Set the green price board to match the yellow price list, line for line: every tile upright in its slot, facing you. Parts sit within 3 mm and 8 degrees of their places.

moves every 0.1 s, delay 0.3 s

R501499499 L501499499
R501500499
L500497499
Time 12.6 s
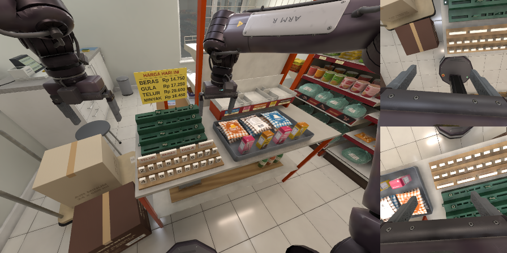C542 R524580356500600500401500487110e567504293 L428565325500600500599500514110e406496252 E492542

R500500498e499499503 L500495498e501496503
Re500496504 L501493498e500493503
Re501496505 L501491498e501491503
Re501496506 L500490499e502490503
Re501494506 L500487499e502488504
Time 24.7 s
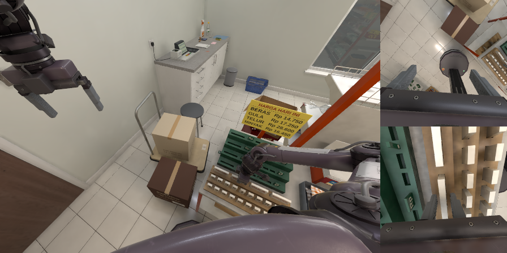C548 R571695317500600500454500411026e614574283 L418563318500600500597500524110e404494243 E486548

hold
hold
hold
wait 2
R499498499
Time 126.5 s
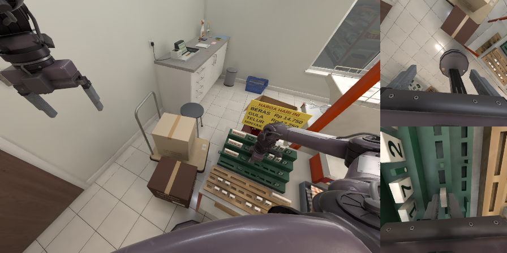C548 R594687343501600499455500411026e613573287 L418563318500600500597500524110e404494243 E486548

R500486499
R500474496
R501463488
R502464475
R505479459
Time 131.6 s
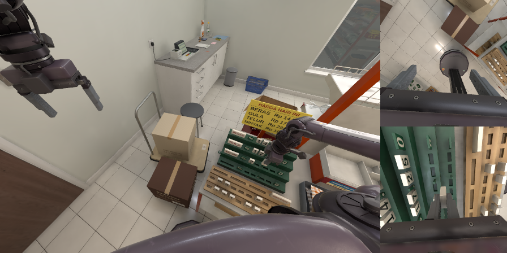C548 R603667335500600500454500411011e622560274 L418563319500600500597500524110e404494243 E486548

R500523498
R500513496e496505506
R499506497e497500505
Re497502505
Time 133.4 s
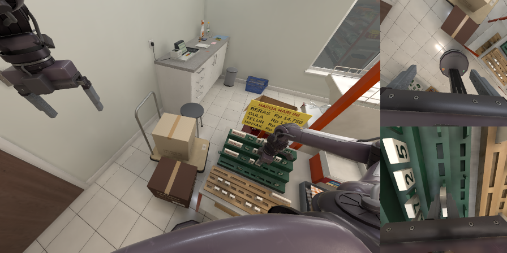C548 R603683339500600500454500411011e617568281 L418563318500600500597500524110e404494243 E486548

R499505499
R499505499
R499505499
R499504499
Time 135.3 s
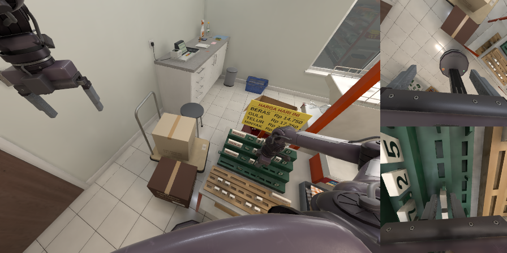C548 R603688339500600500455500411026e616570282 L418563318500600500597500524110e404494243 E486548

R504462481
R509473467
R512489455
R514499450
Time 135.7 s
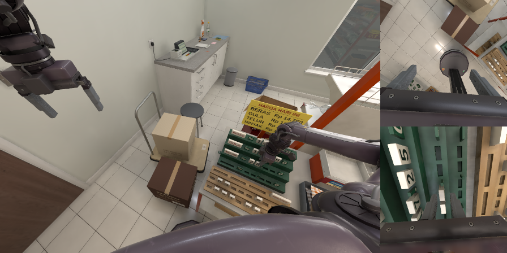C548 R605674333500600501454501411026e620563275 L418563318500600500597500524110e404494243 E486548

R514502450
R513504450
R513504451e502482478
R513505451e501484479
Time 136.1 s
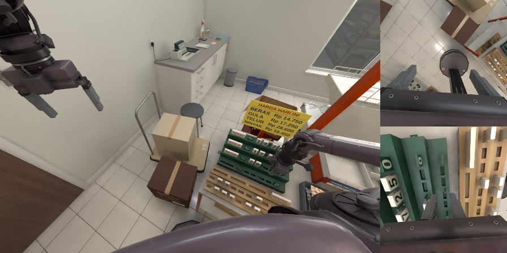C548 R610673315500600500454500411026e625551263 L418563319500600500597500524110e404494244 E486548

R513507451e500485482
R513511452
R512518455
R510529464
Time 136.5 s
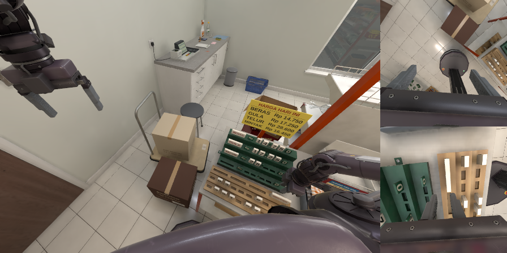C548 R616676294500600500454500411026e625543253 L417563319500600500597500524110e404494244 E486548

R507536475
R503535487
R500530495
R499520499
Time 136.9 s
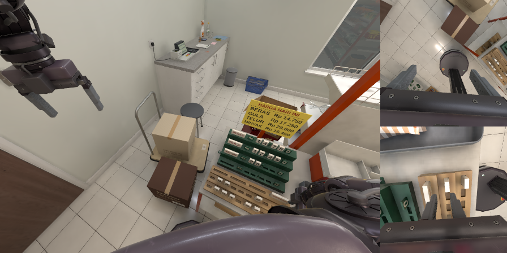C548 R621690278500600500455500411026e625546257 L418563319500600500597500524110e404494244 E486548

R499511499
hold
hold
hold
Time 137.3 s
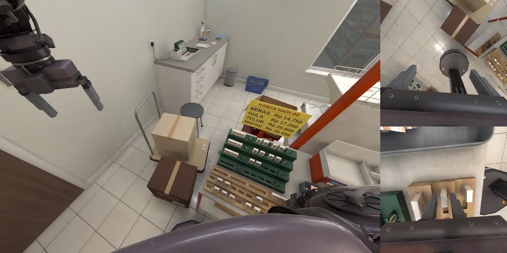C548 R621698277500600500454500411026e625554262 L417563319500600500597500524110e404494243 E486548

hold
hold
hold
R499500500
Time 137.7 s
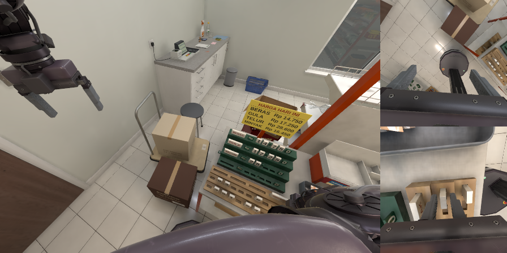C548 R621698277500600500454500411026e625554263 L417563319500600500597500524110e404494244 E486548

hold
hold
R500499499500500500474
hold
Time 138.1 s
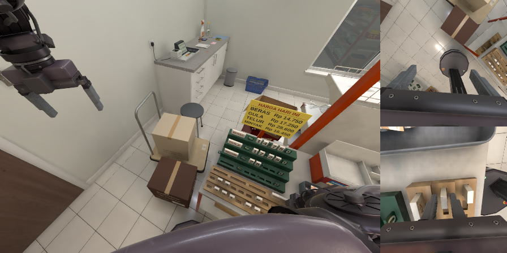C548 R621698278500600500454500411026e625554263 L417563319500600500597500524110e404494244 E486548

hold
hold
hold
hold
hold
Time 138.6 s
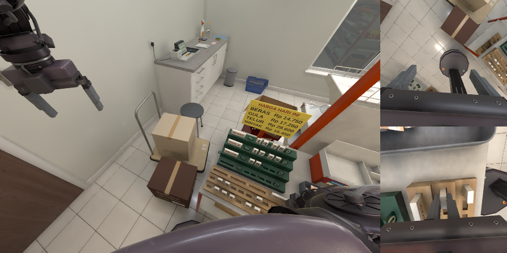C548 R621698278500600500454500411011e625554263 L417563319500600500597500524110e404494244 E486548

R499492499
R499483499
R499468501
R499455504
R497458518
R495470536
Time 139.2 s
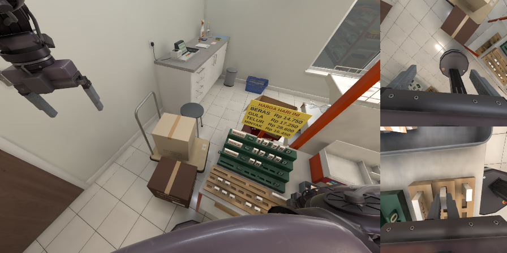C548 R621693278500600500454500411011e625548258 L417563319500600500597500524110e404494244 E486548

R494484549
R494494554
R493499554
R493500553
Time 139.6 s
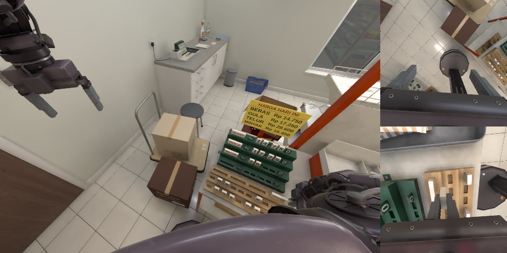C548 R620677290500600500454500411011e625542255 L417563319500600500597500524110e404494245 E486548

R493500553
R493501552
R494505546
R495510536
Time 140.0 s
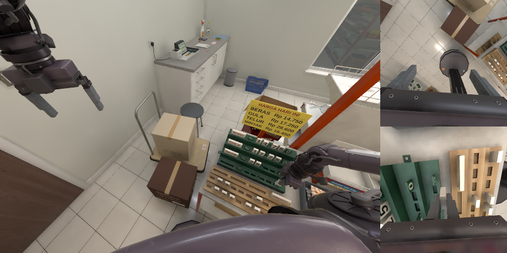C548 R617677313500600500454500411011e624553264 L417563319500600500597500524110e404494243 E486548

R497511523
R499510509
R499506501
R499502497
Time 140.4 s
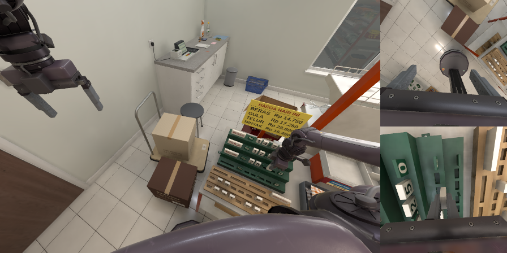C548 R615680332500600500454499411011e620564275 L417563319500600500597500524110e404494243 E486548

hold
hold
hold
R500500499
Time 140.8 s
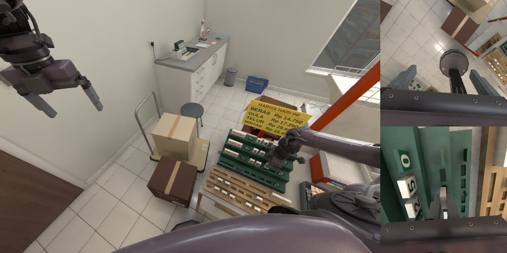C548 R615683333500600500454500411011e620565276 L418563318500600500597500524110e404494243 E486548

R500501499
R500502498
R499503498
R499504498
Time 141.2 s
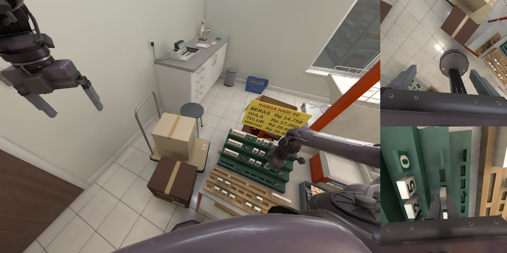C548 R615683333500600500454500411011e620565276 L418563319500600500597500524110e404494243 E486548

R499505499e497502506
R499505500
R499504500
R500504499
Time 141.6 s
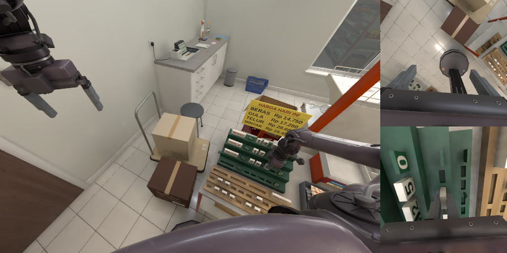C548 R615686333500600500455500411011e619566277 L418563318500600500597500524110e404494243 E486548

R500503499
hold
hold
R499499499
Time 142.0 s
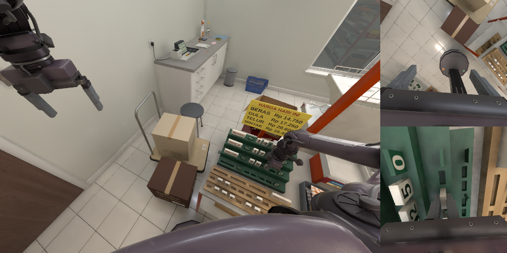C548 R615688333500600500455500411011e619567278 L418563319500600500597500524110e404494243 E486548

hold
R499499499500499500515
hold
hold
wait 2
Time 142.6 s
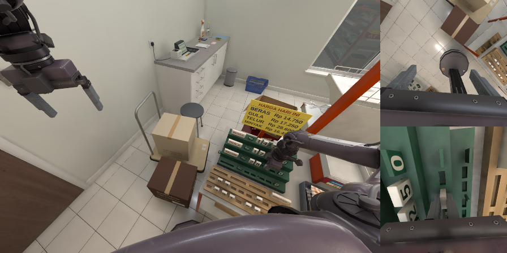C548 R615688333500600500455500411011e619567278 L418563319500600500597500524110e404494243 E486548

hold
R499494499
R499486499
R497474498
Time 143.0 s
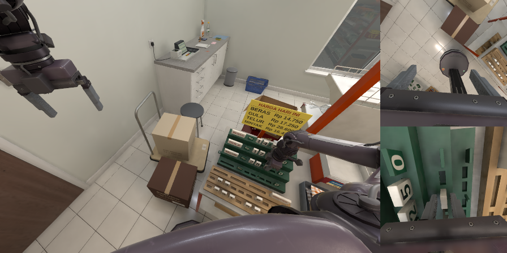C548 R615688333500600500455500411026e619567278 L418563318500600500597500524110e404494243 E486548

R491463496
R478464494
R463477490
R454491489
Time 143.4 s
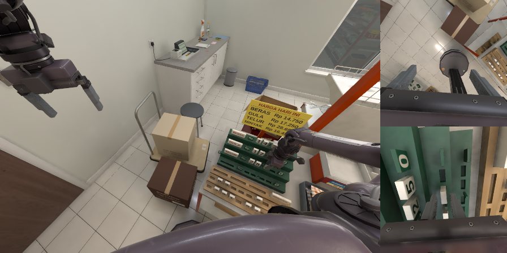C548 R614680333500600500455500411026e621562274 L418563318500600500597500524110e404494243 E486548

R451499488
R450503489
R450504488
R451503488
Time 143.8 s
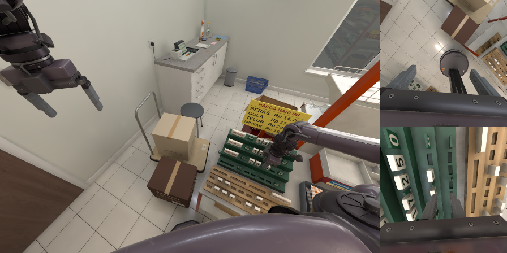C548 R598672329500600500455500411026e622560274 L417563319500600500597500524110e404494244 E486548

R451503487
R451504487
R451505488e484517523
R451508489e481518525
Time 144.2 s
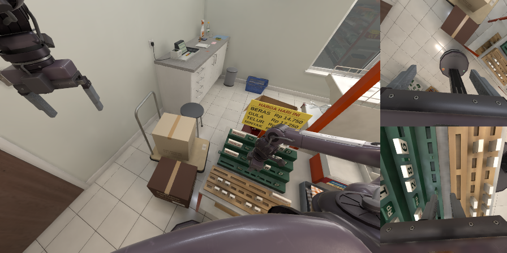C548 R576674325500600500455500411026e619566279 L418563318500600500597500524110e404494243 E486548

R453512489
R458521489
R467531492
R480536495
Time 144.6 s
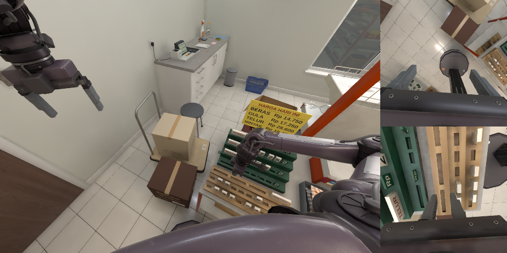C548 R555677320500600500455500411026e611574289 L418563319500600500597500524110e404494243 E486548

R492534496
R498526498
R500517499
R501509499
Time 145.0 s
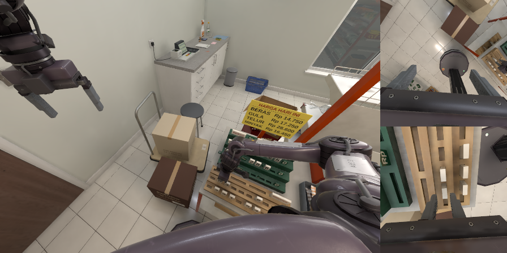C548 R543693317500600499455500411026e603585293 L418563318500600500597500524110e404494243 E486548

hold
hold
hold
R500499500500500500474
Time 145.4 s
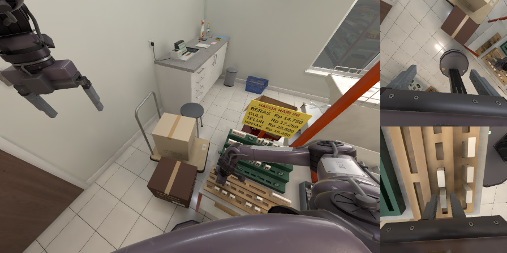C548 R543698317500600500455500411026e601587293 L418563318500600500597500524110e404494243 E486548

hold
hold
hold
hold
hold
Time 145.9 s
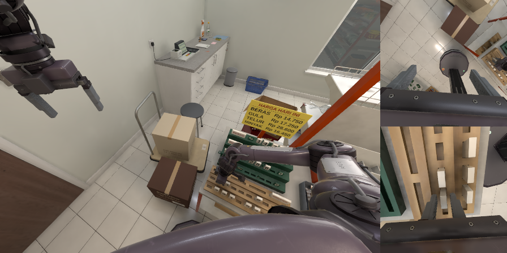C548 R543698317500600500455500411026e601587293 L418563318500600500597500524110e404494243 E486548

hold
hold
R499494499
R499486499
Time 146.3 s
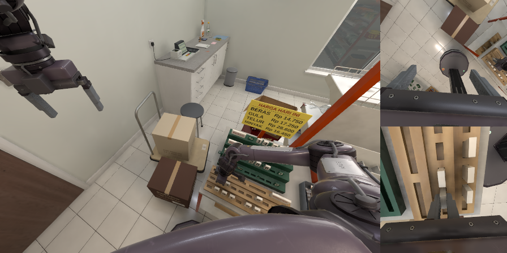C548 R543698317500600500455500411011e601587293 L418563318500600500597500524110e404494243 E486548

R501473499
R503459499e512480500
R512455501e516476496
R527462503e521474488
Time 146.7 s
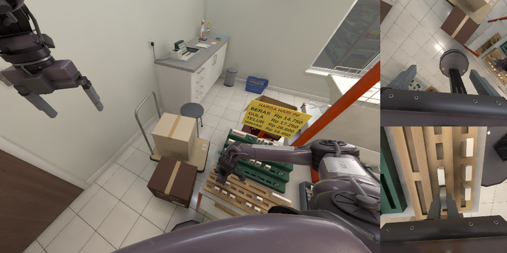C548 R543692317500600500455500411011e603584293 L418563318500600500597500524110e404494243 E486548

R540473504
R547482505
R549487506
R550490506
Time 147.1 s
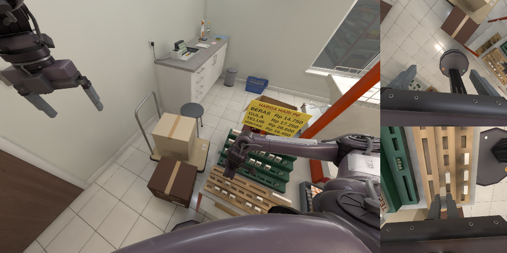C548 R556674319500600500455500411011e613573287 L418563318500600500597500524110e404494243 E486548

R550491506
R549490507
R549490507501501500500
R550490506
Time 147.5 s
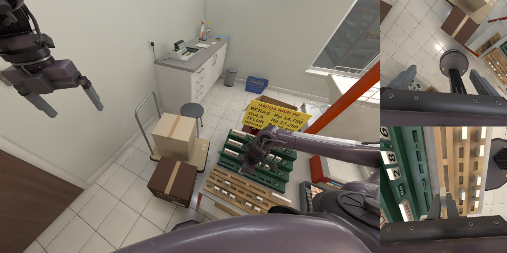C548 R578670322500600499455499411011e620563276 L418563319500600500597500524110e404494243 E486548

R550490505
R549490506
R549492506
R549495506
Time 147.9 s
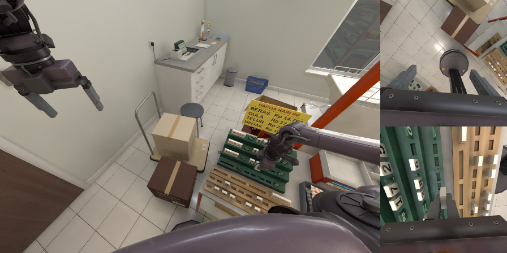C548 R600666325499600500455500411011e623556268 L418563319500600500597500524110e404494243 E486548

R543507505
R532525504
R518535502
R506535500
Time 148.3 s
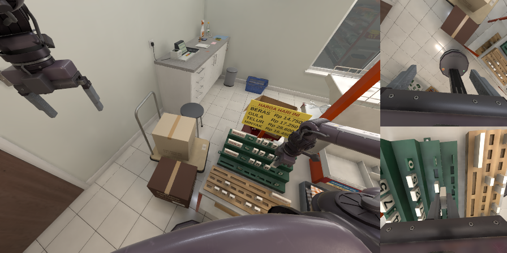C548 R620668328499600500455500411011e624554267 L418563319500600500597500524110e404494243 E486548

R500527499
R498516498
R499508498
hold
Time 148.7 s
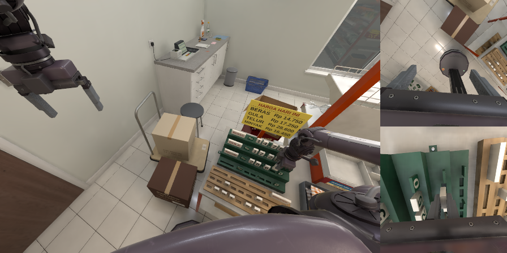C548 R623681329499600500455500411011e622561272 L417563319500600500597500524110e403494243 E486548

hold
hold
hold
R498500499
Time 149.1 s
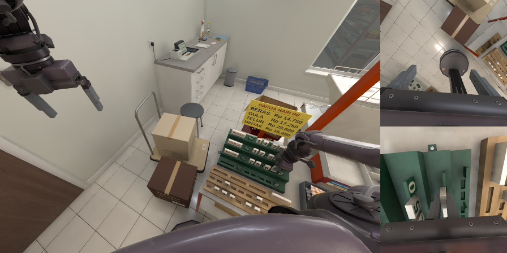C548 R624683329500600500455500411011e621562273 L417563318500600500597500524110e404494243 E486548

hold
R499502498
R499504498
R499505499
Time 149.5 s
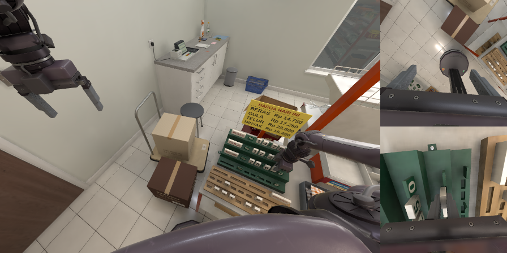C548 R623683329500600500455500411011e621563273 L417563319500600500597500524110e404494243 E486548

R499504499
R499505499
R499505499
R499505499
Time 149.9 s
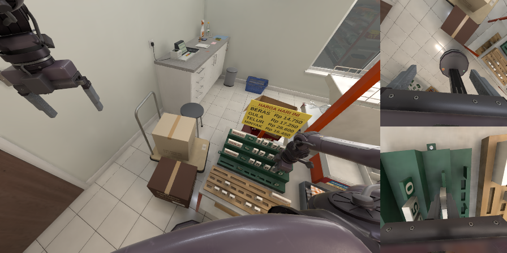C548 R623686329500600500455500411011e621564274 L418563319500600500597500524110e404494243 E486548

R499503499
hold
hold
hold
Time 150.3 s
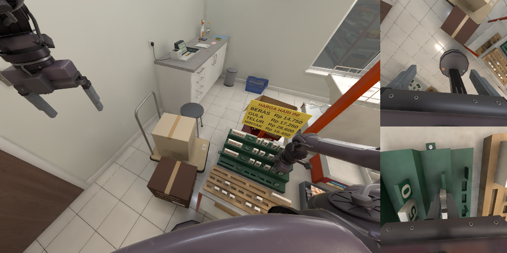C548 R623688329500600500455500411011e620565275 L417563319500600500597500524110e404494243 E486548

R499500499500500500515
hold
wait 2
R500498499
R500492499
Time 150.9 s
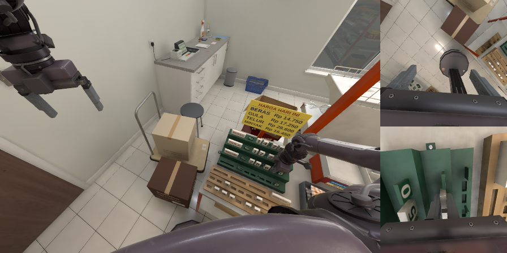C548 R623688329500600500455500411026e620566275 L418563319500600500597500524110e404494243 E486548

R500483498
R499471495
R498462489
R497467476
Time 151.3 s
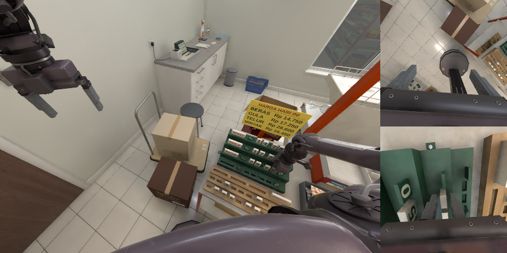C548 R623685329500600500455500411026e621563274 L417563318500600500597500524110e404494243 E486548

R495481462
R495493454e505479475
R495501452e503483477
R494509454e502488481
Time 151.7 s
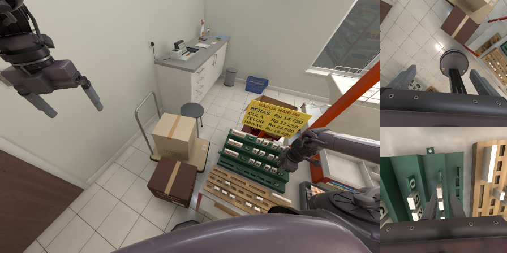C548 R622672319500600500455500411026e625552264 L417563318500600500597500524110e404494243 E486548

R495516456e500491491
R495525465e500502502
R497535474
R498536488
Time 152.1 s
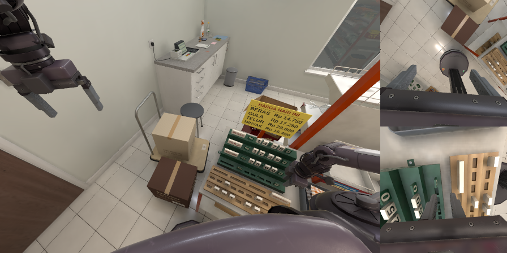C548 R620675302500600500455500411026e625546256 L418563319500600500597500524110e404494244 E486548

R499532495
R499522499
R499513499
R499505498
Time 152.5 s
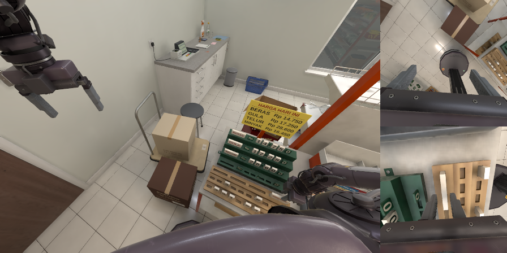C548 R619692293500600500455500411026e625553262 L418563319500600500597500524110e404494244 E486548

hold
hold
hold
R500499500500500500474
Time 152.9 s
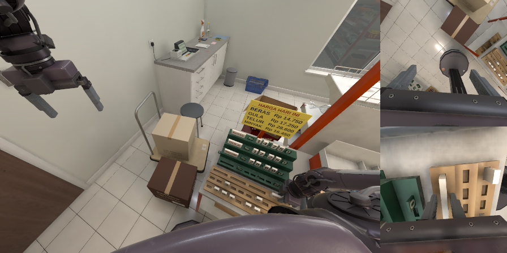C548 R619695293500600500455500411026e624555264 L417563319500600500597500524110e403494243 E486548

hold
hold
hold
hold
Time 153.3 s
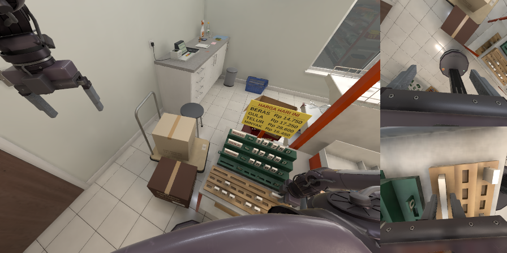C548 R619695293500600500455500411026e624556264 L417563319500600500597500524110e404494244 E486548

hold
hold
R499492499
R499482499
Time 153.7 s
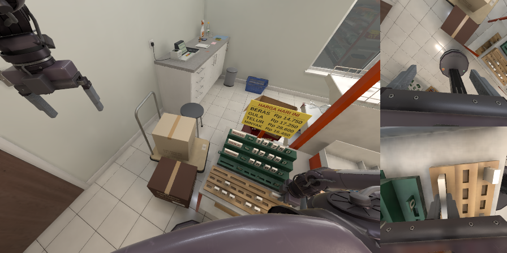C548 R619695293500600500455500411011e624556264 L417563319500600500597500524110e404494244 E486548

R498466500
R496453501
R486455510
R474466521500500501500
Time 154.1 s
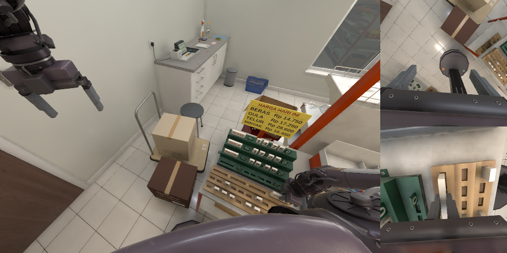C548 R619685293500600500454500411011e625550259 L417563319500600500597500524110e403494243 E486548

R465479530500499502500
R460490535501500502500
R458498536501500502500
R458501535
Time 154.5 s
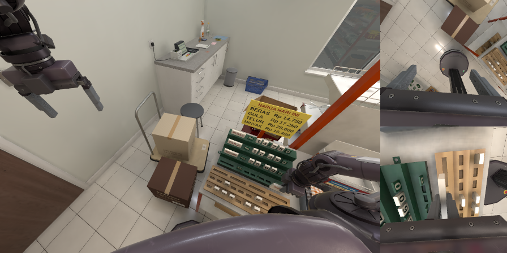C548 R609672302499600501455500411011e626545256 L417563319500600500597500524110e404494244 E486548

R459502534501500501500
R458502535
R458502535501500501500
R458502535501500502500
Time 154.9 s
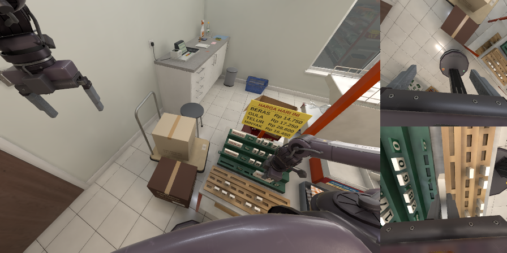C548 R591672317496600502455500411011e624555267 L418563319500600500597500524110e404494243 E486548

R459503535501500502500
R460505534501500501500e477522536
R463514531501500501500
R468525527502500501500
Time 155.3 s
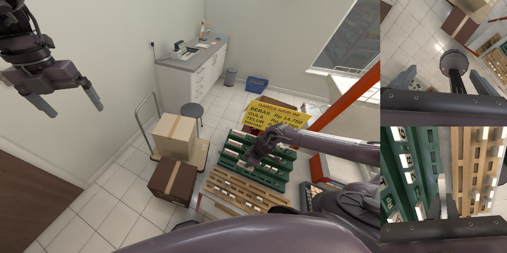C548 R573674333494600502455499411011e617567281 L418563319500600500597500524110e404494243 E486548

R480532515501500501500
R492532504
R499525499
R501516498
